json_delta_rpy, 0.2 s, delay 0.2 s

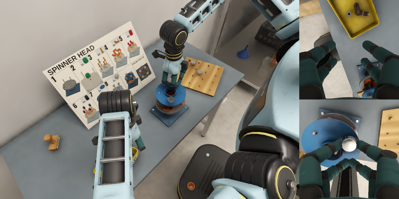R 400 -28 159, -8 0 -100, 2 -100 0, 20, tips 19 -18 130, 19 18 131, -19 6 127, -19 -6 127. L 386 275 175, 0 0 -100, 91 -42 0, 46, tips 19 31 131, 19 -31 131, -19 -32 131, -19 31 131. Base. Camera 184 406 739, 36 -44 -82, -82 -57 -5

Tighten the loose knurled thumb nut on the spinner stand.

{"right": {"position": {"x": 5.9, "y": -3.0, "z": 0.1}, "rotation": {"roll": 0.0, "pitch": 0.1, "yaw": 25.7}, "grip": 0.23}}
